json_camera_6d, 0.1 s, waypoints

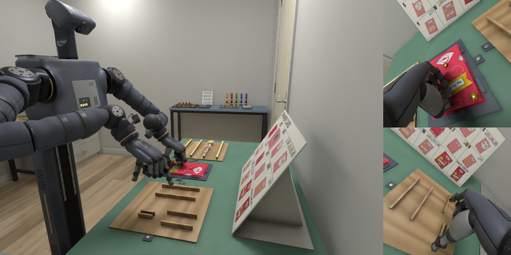R -118 159 682, 2 97 24, 97 4 -24, 72, tips 15 -12 123, 15 105 124, 6 44 74, -10 40 66, -21 39 60. L -66 172 984, 2 97 24, -99 -1 14, 0, tips 18 -36 106, 19 -55 107, 7 -43 74, -10 -40 66, -21 -39 60. Camera 412, -2 -97 -24
{"right": {"position": [-0.118, 0.159, 0.682], "rotation": [0.242, -0.241, 0.940, 0.970, 0.044, -0.238], "gripper": 0.072, "thumb": [0.015, -0.012, 0.123], "index": [0.015, 0.105, 0.124], "middle": [0.006, 0.044, 0.074], "ring": [-0.010, 0.040, 0.066], "little": [-0.021, 0.039, 0.060]}, "left": {"position": [-0.066, 0.172, 0.984], "rotation": [-0.134, 0.239, -0.962, -0.991, -0.011, 0.136], "gripper": 0.000, "thumb": [0.018, -0.036, 0.106], "index": [0.019, -0.055, 0.107], "middle": [0.007, -0.043, 0.074], "ring": [-0.010, -0.040, 0.066], "little": [-0.021, -0.039, 0.060]}}

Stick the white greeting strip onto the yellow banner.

{"right": {"position": [-0.118, 0.160, 0.682], "rotation": [0.239, -0.243, 0.940, 0.971, 0.042, -0.236], "gripper": 0.072, "thumb": [0.015, -0.013, 0.123], "index": [0.015, 0.105, 0.124], "middle": [0.007, 0.043, 0.074], "ring": [-0.010, 0.040, 0.066], "little": [-0.021, 0.039, 0.060]}, "left": {"position": [-0.067, 0.178, 0.986], "rotation": [-0.135, 0.242, -0.961, -0.991, -0.016, 0.135], "gripper": 0.000, "thumb": [0.018, -0.039, 0.104], "index": [0.020, -0.052, 0.105], "middle": [0.007, -0.044, 0.069], "ring": [-0.010, -0.040, 0.061], "little": [-0.020, -0.039, 0.054]}}
